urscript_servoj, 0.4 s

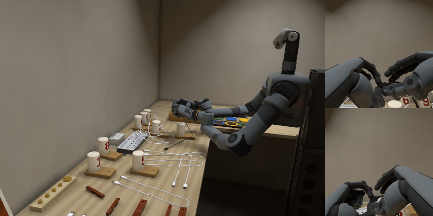R joints 20 36 -37 99 -9 -4 102, 638 -27 198, 33 87 -37, 86 -12 49, 30, tips 17 23 123, 26 69 125, 6 70 125, -13 40 67. L joints 30 29 -56 94 -55 -56 130, 652 3 181, 81 -37 -46, -59 -42 -69, 0, tips 17 -34 107, 25 -56 109, 6 -45 63, -14 -43 56. Torso joints 695. Base. Camera 224 1406 607, 33 -91 -26, -94 -34 3
servoj([0.3502, 0.6233, -0.6498, 1.7302, -0.1652, -0.0618, 1.7815]) # right
rq_move(175) # right
set_thumb([0.017, 0.023, 0.123]) # right
set_index([0.026, 0.069, 0.125]) # right
set_middle([0.006, 0.070, 0.125]) # right
set_ring([-0.013, 0.040, 0.067]) # right
servoj([0.5314, 0.5102, -0.9792, 1.6381, -0.9532, -0.9689, 2.2721]) # left
rq_move(255) # left
set_thumb([0.017, -0.034, 0.107]) # left
set_index([0.025, -0.056, 0.109]) # left
set_middle([0.006, -0.045, 0.063]) # left
set_ring([-0.014, -0.043, 0.056]) # left
set_torso([0.695])
set_base([0.000, 0.000, 0.0000])

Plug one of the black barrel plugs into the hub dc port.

servoj([0.3676, 0.6184, -0.6787, 1.8622, -0.0457, -0.4261, 1.9241]) # right
rq_move(198) # right
set_thumb([0.016, 0.025, 0.124]) # right
set_index([0.025, 0.068, 0.125]) # right
set_middle([0.006, 0.068, 0.125]) # right
set_thumb([0.019, -0.043, 0.104]) # left
set_index([0.024, -0.047, 0.103]) # left
set_ring([-0.013, -0.043, 0.056]) # left
set_base([0.000, 0.000, -0.0003])
